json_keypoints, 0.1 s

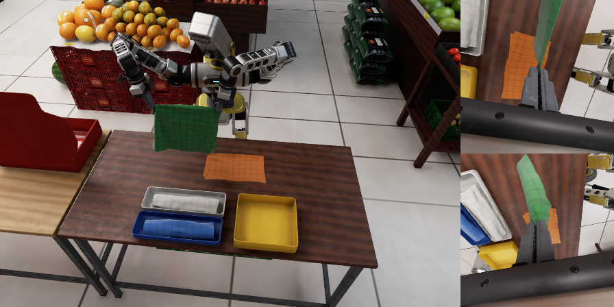R 370 -298 352, 3 26 -96, -99 14 1, 2. L 409 -10 351, -4 -26 -97, -99 13 0, 2. Base. Camera 1448 -10 1159, -69 3 -72, 4 100 0
{"right": {"points": [366.7, -329.5, 467.3, 381.2, -299.6, 351.4, 359.4, -296.6, 351.6]}, "left": {"points": [413.5, 20.6, 467.0, 398.2, -8.8, 351.1, 419.9, -11.7, 351.1]}, "base": [0.0, 0.0, 0.000]}

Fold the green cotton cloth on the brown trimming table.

{"right": {"points": [366.7, -329.8, 467.3, 381.6, -300.2, 351.4, 358.7, -297.1, 351.6]}, "left": {"points": [413.7, 20.9, 467.1, 398.6, -8.2, 351.1, 420.0, -11.0, 351.0]}}
